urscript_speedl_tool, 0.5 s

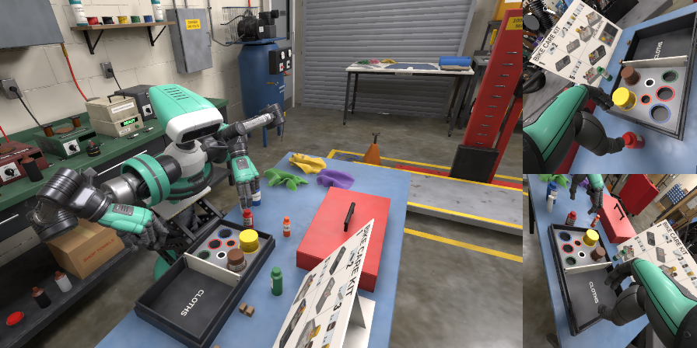R -303 458 490, 0 100 0, 96 -1 27, 36, tips 15 22 124, 23 72 125, 6 72 125, -10 40 66, -22 39 59. L -87 513 748, 1 100 -1, -32 2 95, 60, tips 15 -9 124, 24 -84 125, 6 -84 125, -10 -40 66, -22 -39 60. Base. Camera 663, -3 49 87, 100 5 0

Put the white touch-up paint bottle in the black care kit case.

speedl(in_tool([0.000, 0.000, 0.000, 0.00, 0.00, 0.00]), a=5) # right
rq_move(160) # right
set_thumb([0.000, 0.000, 0.000]) # right
set_index([0.000, 0.000, 0.000]) # right
set_middle([0.000, 0.000, 0.000]) # right
set_ring([0.000, 0.000, 0.000]) # right
set_little([0.000, 0.000, 0.000]) # right
speedl(in_tool([-0.030, 0.192, 0.006, -0.01, 0.00, 0.07]), a=5) # left
rq_move(96) # left
set_thumb([0.000, 0.000, 0.000]) # left
set_index([0.000, 0.000, 0.000]) # left
set_middle([0.000, 0.000, 0.000]) # left
set_ring([0.000, 0.000, 0.000]) # left
set_little([0.000, 0.000, 0.000]) # left
set_base([0.000, 0.000, 0.000])
